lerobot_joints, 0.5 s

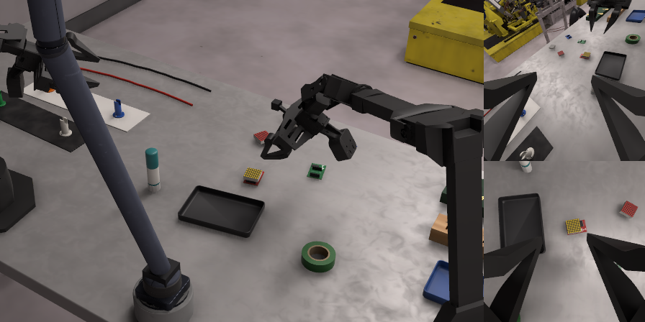R joints 48 21 88 29 48 120, 361 -25 118, 2 55 -84, 100 4 5, 54. L joints 14 -56 147 47 42 109, 263 317 242, 59 -65 -48, -80 -56 -23, 66. Camera -643 -467 905, 71 36 -60, 46 -89 1
{"right_j1.pos": 48.2, "right_j2.pos": 20.9, "right_j3.pos": 88.3, "right_j4.pos": 28.6, "right_j5.pos": 47.7, "right_j6.pos": 119.8, "right_grip.pos": 82, "left_j1.pos": 14.0, "left_j2.pos": -55.7, "left_j3.pos": 147.1, "left_j4.pos": 47.0, "left_j5.pos": 42.2, "left_j6.pos": 108.6, "left_grip.pos": 100}

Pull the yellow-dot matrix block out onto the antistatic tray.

{"right_j1.pos": 46.8, "right_j2.pos": 35.0, "right_j3.pos": 73.7, "right_j4.pos": 29.6, "right_j5.pos": 55.4, "right_j6.pos": 113.5, "right_grip.pos": 83, "left_j1.pos": 13.9, "left_j2.pos": -55.7, "left_j3.pos": 147.1, "left_j4.pos": 46.9, "left_j5.pos": 42.2, "left_j6.pos": 108.6, "left_grip.pos": 100}
